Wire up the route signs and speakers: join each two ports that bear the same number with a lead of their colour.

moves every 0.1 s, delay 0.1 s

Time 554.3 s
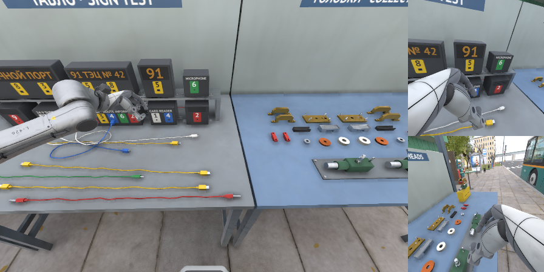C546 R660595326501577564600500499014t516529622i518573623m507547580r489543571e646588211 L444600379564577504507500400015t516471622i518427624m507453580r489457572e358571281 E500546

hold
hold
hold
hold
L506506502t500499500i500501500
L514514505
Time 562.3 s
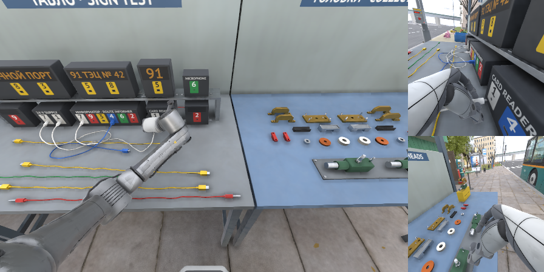C546 R659596326501577564600500499014t516529622i518573623m507547580r489543571e645588211 L439643407495577564600500508001t518462622i520439623m507451568r489453560e428621301 E500546

Lt502486495i502513493m500500499
Lt501491497i501508496r499500499
L498499503498500499500t501491497
L497499507497501499500t501491497
L498499508t501491497m500500501r500500501
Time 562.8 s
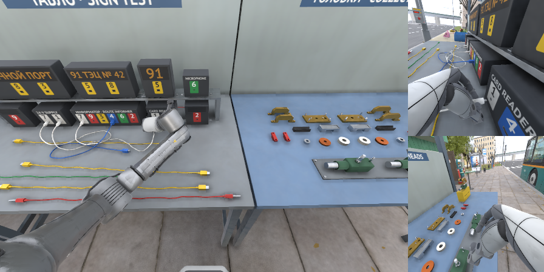C546 R659596326501577564600500499014t516529622i518573623m507547580r489543571e645588211 L439643408495578563600500508001t518462622i519439623m507451567r488453559e429620301 E500546

L498499506
L499499505500500500500
L499499504
hold
Lt501488496i502512494
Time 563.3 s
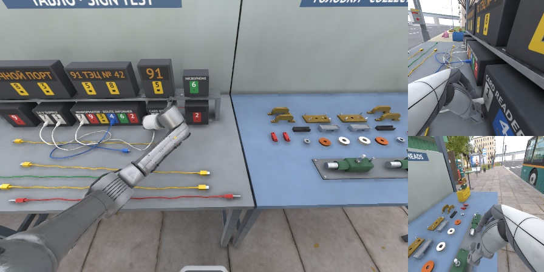C546 R659596326501577564600500499014t516529622i518573623m507547580r489543571e645588211 L438643412496579562600500507001t518462622i519439623m507451568r489453560e430618304 E500546

Lt502486495i503514493
Lt501484494i503516492
L499499501t502479491i504520488
L499499502499500500500t504470485i505528480
Lt504469484i504528479
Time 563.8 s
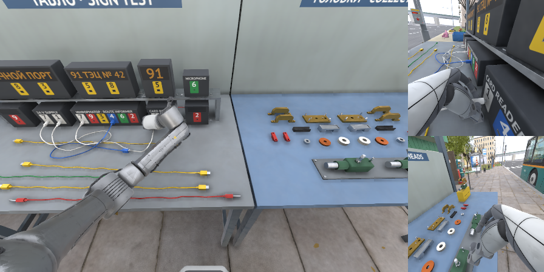C546 R659595326501577564600500499014t516529622i518573623m507547580r489543571e645588212 L438643412496579562600500507001t518462622i521440623m507451568r489453560e430618304 E500546

L499499502499499500500t504468483i506528479
L499499502499499500500t504468483
L499499505t504468483
L500500508t504468483
L500500511t504468483
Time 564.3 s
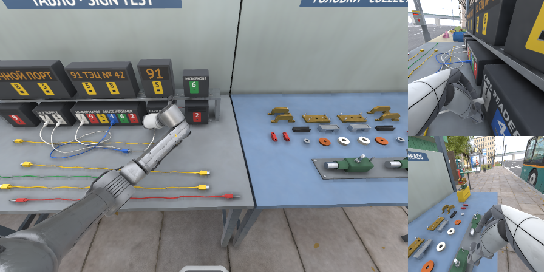C546 R659595326501577564600500499014t516529622i518573623m507547580r489543571e645588212 L438643413495580560600500508000t518462622i519440622m507451568r489453560e431617306 E500546

L500500513t504468484
Lt504468484
L500500509500500499500t504468484
Lt504468484
Lt504468484
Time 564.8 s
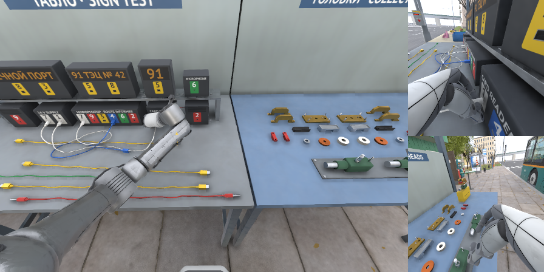C545 R659595327501577564600500499014t516529622i518573623m507547580r489543571e645588213 L439643415495580560600500508001t518462621i519440622m507451568r489453560e433616308 E500546

Lt504468484
Lt504468484
L500500507t503475489i505522486
L499500504t501491497i502508496e498497503
L499499499t500501500i500500501e495499500
L499492493i500499500
L500484485t500501500
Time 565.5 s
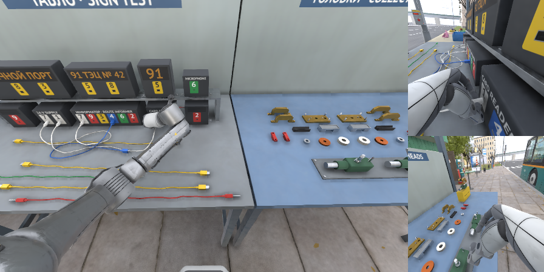C546 R659596327501577564600500499014t516529622i518573623m507547580r489543571e645588212 L438643414495580560600500508003t517463621i519438623m507451568r489453560e431616307 E500546

L501475472t500501500i500500499
L500472462500501500500t499503500i499496500m500501505r500502504
L497473459500505500500t499506501i499492501m500502508r500501506
L492479461500510500500t499508501i499490501m500502508r500501506e471514476
L485488471500519500500t499505501i499493501r501501506e457511471
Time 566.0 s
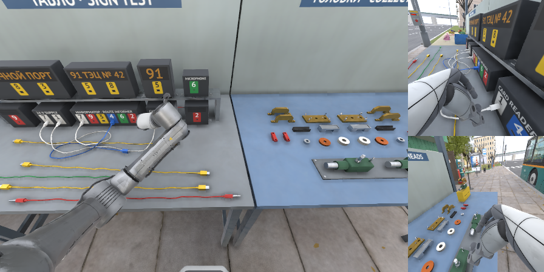C546 R659596326500577564600500499014t516529622i518573623m507547580r489543571e645588211 L438630397499580560600499503008t517467622i518433623m507453574r489455565e424622299 E500546

L479496480500528499500m500500505r501501505e446507466
L475499485500532499500r500501504e440501462
L475499487501533499500r500501502e439494461
L476499488501534499500e440487461
L477500488501534499500e441481463
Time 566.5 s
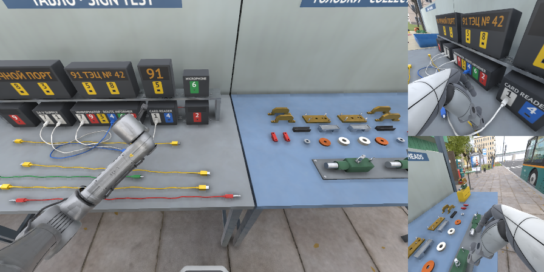C546 R659596326500577564600500499014t516529622i518573623m507547580r489543571e645588211 L429629388529579553588499453014t516471622i518428624m507453580r489456571e397624282 E500546

L477499488501534499500e443473466
L476499489501534498500e445464470
L476499489501534498500e448455476
L477500489501534498500e452446484
L477501489501532498500
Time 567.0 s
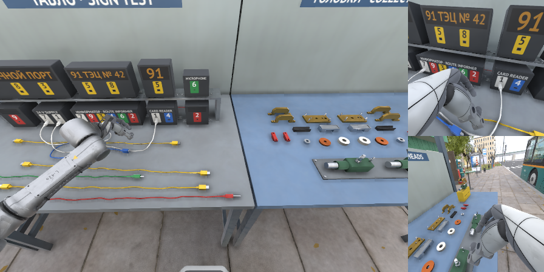C546 R660595326500577564600500499014t516529622i518573623m507547580r489543571e645588212 L419629382556579527545498411015t516471622i518428624m507453580r489457571e369608266 E500546

L476504490501531498500
L473514489501529499500e479450506
L470524488501526499500e493476509
L475525488501521499500e503499509
L483519491501515499500
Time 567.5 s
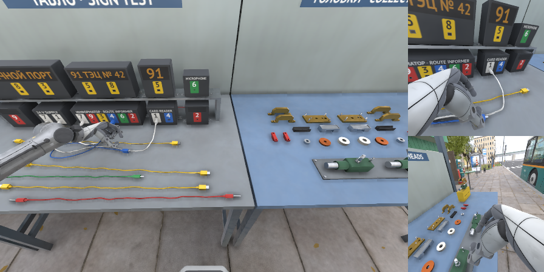C546 R660595326501577564600500499014t516529622i518573623m507547580r489543571e645588212 L406637375564577496494500400015t516471622i518428624m507453580r489457571e355584266 E500546

L491510494500508499500
L497504497
hold
hold
hold
L500499499
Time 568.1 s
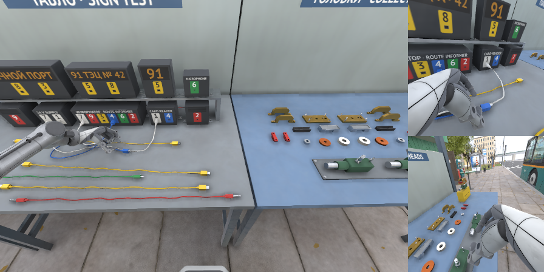C546 R660596326501577564600500499014t516529622i518573623m507547580r489543571e645588211 L403642373564576490484500401015t516471622i518428624m507453580r489457571e357587268 E500546

hold
L501499499
hold
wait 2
L508504497
L516508495
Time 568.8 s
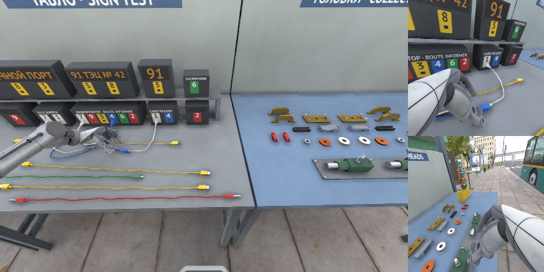C546 R660596326501577564600500499014t516529622i518573623m507547580r489543571e645588211 L404642373564576490484500401015t516471622i518428624m507453580r489457571e357587268 E500546

L518512495
L515513496500500501500
L509514497
L503513497
L500508496
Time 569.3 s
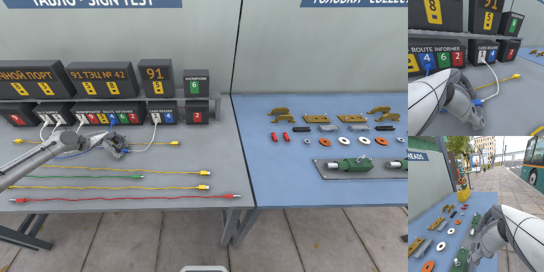C546 R660596326501577564600500499014t516529622i518573623m507547580r489543571e645588211 L411649371563577489484499401015t516471622i518428624m507453580r489457571e358590268 E500546

L499502495
L499498496
L499497496
L499496496
L499496496
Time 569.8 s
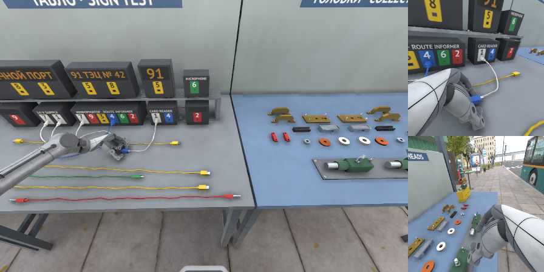C546 R660596326501577564600500499014t516529622i518573623m507547580r489543571e645588211 L410650370563577490484500401015t516471622i518428624m507453580r489457571e358591266 E500546

L499496496
L499496496
L500497496
L500497495
L499497495
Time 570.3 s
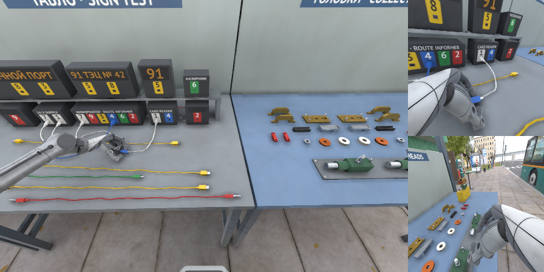C546 R660596326501577564600500499014t516529622i518573623m507547580r489543571e645588211 L410648368563577490484500401015t516471622i518428624m507453580r489457571e357589265 E500546

L499497496
L499498496
L499498495
L499498494
L500499495
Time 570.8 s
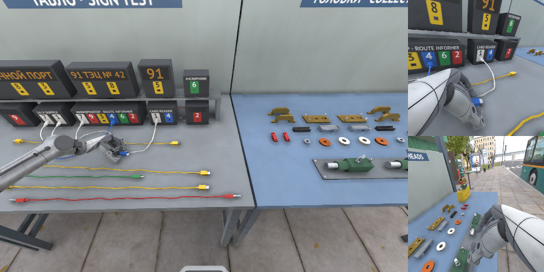C546 R660596326501577564600500499014t516529622i518573623m507547580r489543571e645588211 L410647366563577490484500401015t516471622i518428624m507453580r489457571e356588263 E500546

L500499495
L499498496
L499494497
L498490499
L493489504
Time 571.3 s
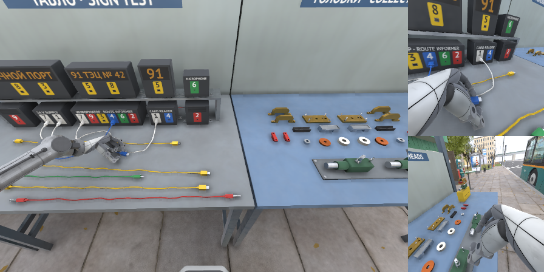C546 R660596326501577564600500499014t516529622i518573623m507547580r489543571e646588212 L410646364563577490484500401015t516471622i518428624m507453580r489457571e355587261 E500546

L487490509
L484491511
L485492510
L491496506
hold
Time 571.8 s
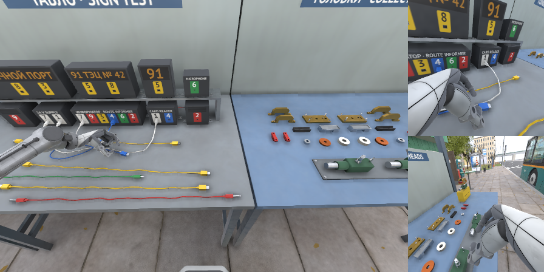C546 R660596326501577564600500499014t516529622i518573623m507547580r489543571e646588211 L403642369563577490484500401015t516471622i518428624m507453580r489457571e355586264 E500546

L500499499
hold
L501500499
L506506499501503500500e503504505
L511513499501506499500e507509509
L513517498500506499500e509513509
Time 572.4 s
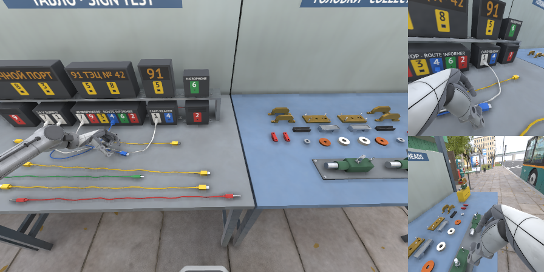C546 R660596326501577564600500499014t516529622i518573623m507547580r489543571e646588212 L404643369563577488481500402015t516471622i518428624m507453580r489457571e355586265 E500546

L511517498500505500500
L508516498
L505513498
L502507498
L500503499
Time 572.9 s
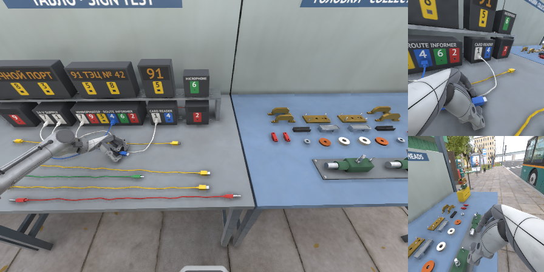C546 R660596326501577564600500499014t516529622i518573623m507547580r489543571e645588212 L409651369563577485476501403014t516471622i518428624m507453580r489457571e359592268 E500546

Lt500498500i500503500
Lt501496500i501505500
hold
Li500505500
Lt500497501i500504500
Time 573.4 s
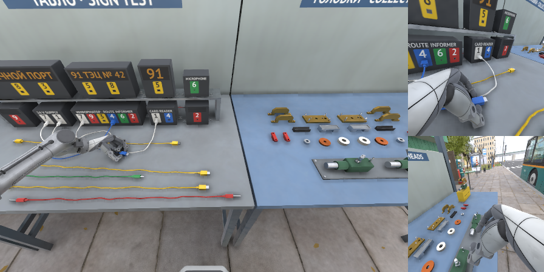C546 R660596327501577564600500499014t516529622i518573623m507547580r489543571e645588212 L409651369562577485476500403009t517468621i519432623m507453580r489457571e359592268 E500546

Li500504500
Lt500497501i500504500
Lt500502500i501505500
Li501505500
Li501506500
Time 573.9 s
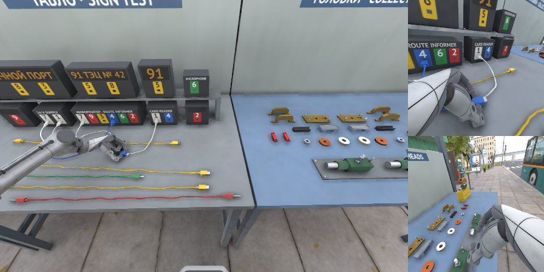C546 R660596327501577564600500499014t516529622i518573623m507547580r489543571e645588212 L409651369562577485476500403006t517467622i519436624m507453580r489457571e359592268 E500546

Lt500495500i500504498
Lt501486497i502512493m500500497r500500497
Lt502478493i504519488
Lt502477492i504521487m500500496r500500497
Lt502477492m500500497r500500497
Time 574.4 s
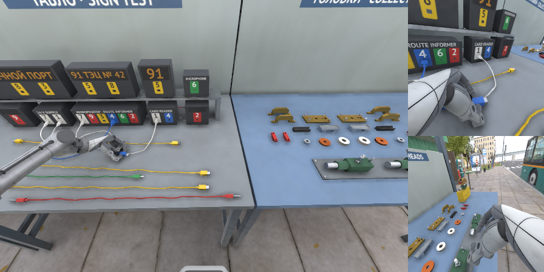C546 R660596327501577564600500499014t516529622i518573623m507547580r489543571e645588212 L409651369562577485476500403004t517466621i519438624m507453577r489457569e359592268 E500546

L500502499t502477492m500500497r500500497
Lt502477492i504521487m500500497r500500497
Lt502477492m500500497r500499497
Lt502477492m500500497r500499497
Lt502477492m500500497r500499497
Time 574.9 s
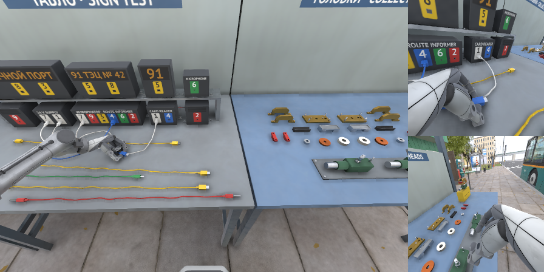C546 R660596327501577564600500499014t516529622i518573623m507547580r489543571e645588212 L409651369562577485476500403004t517466621i519438624m507453572r489456564e359592268 E500546

Lt502477492m500500497r500499497
Lt502477492m500499497
Lt502477492r500499499
L500499499t502477492m500499499r500498499
L500489499t502477492
L500477499t502478491
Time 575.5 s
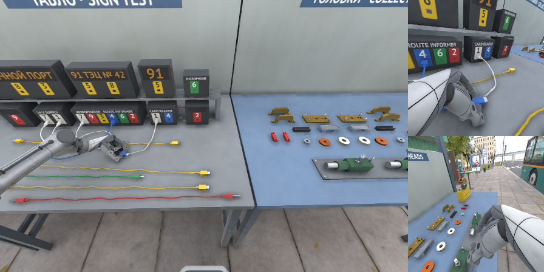C546 R660596327501577564600500499014t516529622i518573623m507547580r489543571e646588212 L409651369562577484476500403004t517465622i519438624m507452568r489454560e359592268 E500546

L501466500500498500500t501483494i503517491m500499499
L505466501500494500500t501489496i502511494r500500499
L511476505500486501500t501489496
L517489508499479501500t501488496i498513493
L522494509500476501500t501487496r500500501
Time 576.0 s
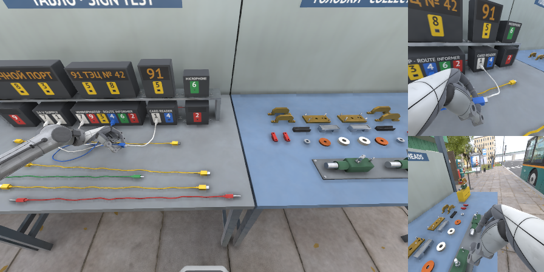C546 R660596326501577564600500499014t516529622i518573623m507547580r489543571e645588212 L412638371563578493490499401005t517466622i519438624m507451567r489453559e354584266 E500546

L526497509500475501500t501484495i503516492e517547489
L527498510500472501500t502482494i504518490m500501501e534572491
L525499512500468501500t502480493i504520488
L526498513501468502500t502478491i505522486
L528498513500468502500t502477490i505523485
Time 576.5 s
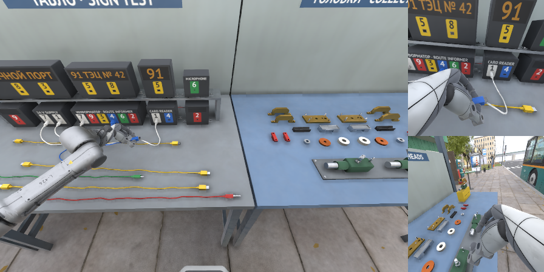C546 R660596326501577564600500499014t516529622i518573623m507547580r489543571e646588212 L425636378557579522539498408004t517465622i519438624m507452568r489453560e365605263 E500546

L528498513500468502500t502477491
L529499513500468502500t502477491e563535532
L529500513499468502500t503477491e564526537
L530499514499467502500t502477491e567517540
L530499514499468502500t502477491e568509541
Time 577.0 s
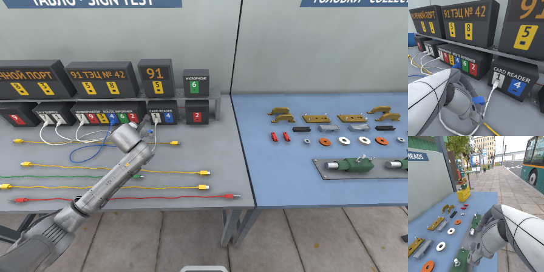C546 R660595326501577564600500499014t516529622i518573623m507547580r489543571e645588212 L438635386534581549583499444004t517465622i519438623m507452568r489453560e395626275 E500546

L530499514498468503500t502477491i504522487e569500541
L529499514498469503500t502477491e567493540
L529499515499470502500t502477491e560484540
L523503515499476502500t502477491e548481534
L514506517499484502500t502477491
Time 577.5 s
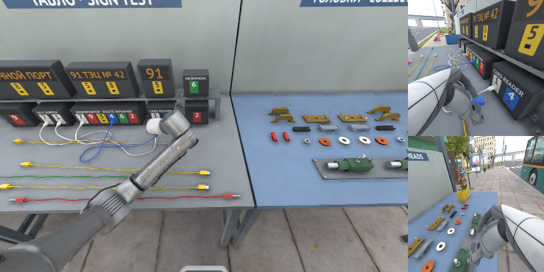C546 R659596326501577564600500499014t516529622i518573623m507547580r489543571e645588211 L452635395501582557600502495004t517465622i520438624m507452568r489453560e428626295 E500546

L506511520499492501500t503477491
L501514522t503477491
L499515521500499499500t503477491
L499513518t503477491
L500508511t503477491
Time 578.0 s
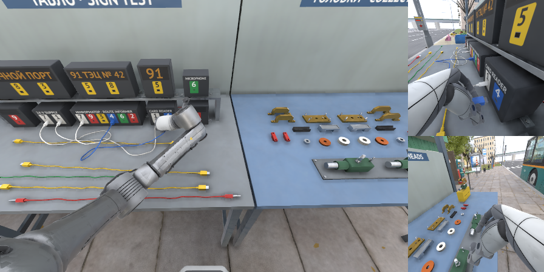C546 R659596326501577564600500499014t516529622i518573623m507547580r489543571e645588211 L454642406493583556600503507004t517465622i520438624m507452568r489453560e440619304 E500546

Lt503477491
Lt503478491i504521487
L498499499t502484494i503516491m500499499r500500499
Lt501489497i501511495
Lt501489497i502511495
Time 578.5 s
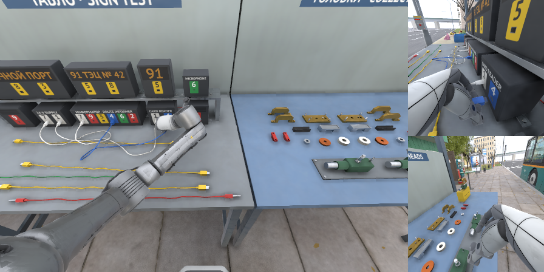C546 R659596326501577564600500499014t516529622i518573623m507547580r489543571e645588211 L454643408494582556600503507004t517465622i519438624m507451567r489453560e442617306 E500546

Lt501489497
L499499502500500499500t501489496r500500501
L499499506499500497500
L499499507
L498499506
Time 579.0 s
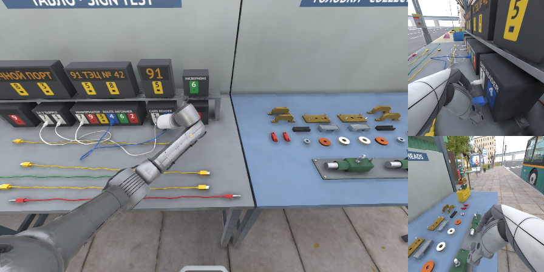C546 R659596326501577564600500499014t516529622i518573623m507547580r489543571e645588211 L454643410496583555600500507005t517466622i519438624m507451567r489453560e442616307 E500546

L499499505
L499499504
L499499503t501488497i502512494m500501501
Lt501486496i503515492
Lt502483495i504517491
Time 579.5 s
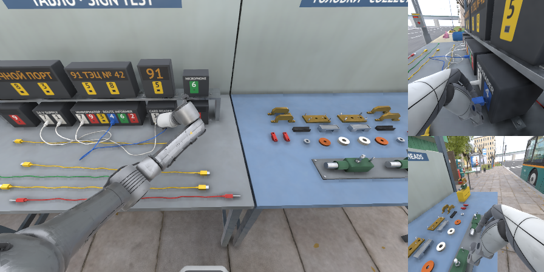C546 R659596326501577564600500499014t516529622i518573623m507547580r489543571e645588212 L454643412496583555600500507005t517466622i519438624m507451567r489453560e443614309 E500546

Lt502481493i504519489
Lt503477491i505522486
L500500504t504468485i507530478
L501500508t504467484
L502500511t504467484i507530478
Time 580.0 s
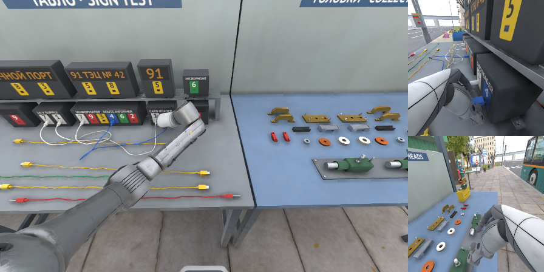C546 R659596326501577564600500499014t516529622i518573623m507547580r489543571e645588212 L454643413496583555600500507004t517465622i519438623m507452568r489453560e444614309 E500546

L501499512t504467484
L501500509t504468484
L501499508t504468484
Lt504468484
Lt504468484
Lt504468484
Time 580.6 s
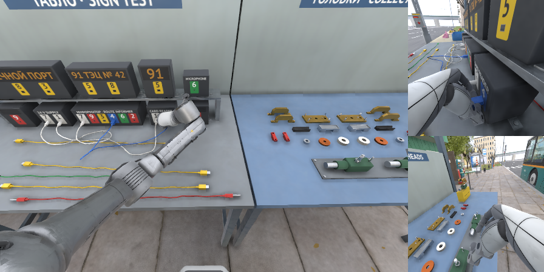C545 R659596327501577564600500499014t516529622i518573623m507547580r489543571e645588213 L455644415496583555600500507003t517464621i519438623m507452568r489453560e445612311 E500546

Lt504468484
Lt503472488i506528483
L500499504t501488496i502513494
L499499500t500501500i500501500
L500495495i500499500
L501488489t500501500e493503498
L501480480i500500499
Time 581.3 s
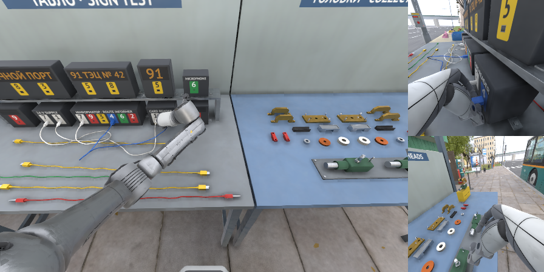C546 R659596327501577564600500499014t516529622i518573623m507547580r489543571e645588212 L454643413496583556600500507006t517466622i519436624m507452568r489453560e444613309 E500546

L500475472t500502500i500500499
L500475466t499504500i499495500m500501503r500501503
L500478465i499494500m500501506r500501505
L500483471t500502500m500500506r500501506
L499489479m500500507r500501506
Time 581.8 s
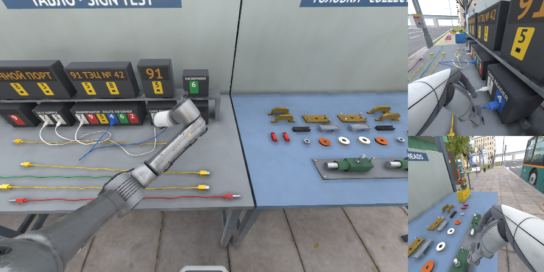C546 R659596326500577564600500499014t516529622i518573623m507547580r489543571e645588211 L455632400496583556600500506011t517469622i518432623m507453571r489454563e439619304 E500546

L499494488m500500506r500502505
L499497495m500501505r500502504
Lm500500502
Lm500500501
Lr500500501
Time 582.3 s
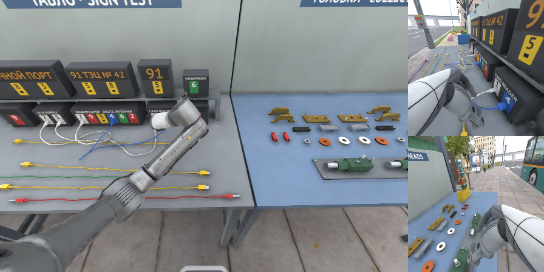C546 R659596326501577564600500499014t516529622i518573623m507547580r489543571e645588211 L455629394496583555600500507012t516469622i518429623m507453579r489456571e438621301 E500546

hold
hold
L498499499
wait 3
Lt500500501i500499501
Lt499505506i499492507
Lt496518512i498477512
Lt494532511i499467510
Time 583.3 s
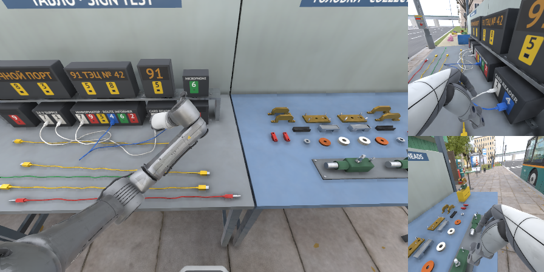C546 R659596326501577564600500499014t516529622i518573623m507547580r489543571e645588211 L455629394496583555600500507017t516472626i517424628m507453580r489456571e438621301 E500546

Lt494533505i500472504
Li500482499
Lt498511498i500492498
Li500497499
hold
